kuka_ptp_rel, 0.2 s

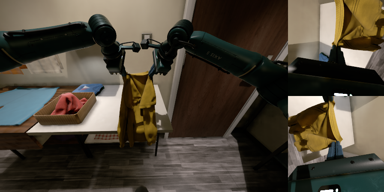R joints 103 29 -75 91 -101 77 -35, 575 -47 278, 58 33 -75, 78 5 63, 3. L joints 117 29 -92 91 83 -78 -32, 576 87 279, 62 -10 -78, -78 7 -63, 3. Torso joints 256. Base. Head -1 31. Camera 119 -2 427, 85 -2 -52, -2 -100 0

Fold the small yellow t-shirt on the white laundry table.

R: PTP_REL {A1 -1.49, A2 -1.20, A3 -0.54, A4 -3.55, A5 0.32, A6 -1.04, A7 -2.24}
R: GRIP(0.8)
L: PTP_REL {A1 -1.97, A2 -1.24, A3 -0.59, A4 -2.96, A5 -0.62, A6 1.28, A7 -1.69}
L: GRIP(0.5)
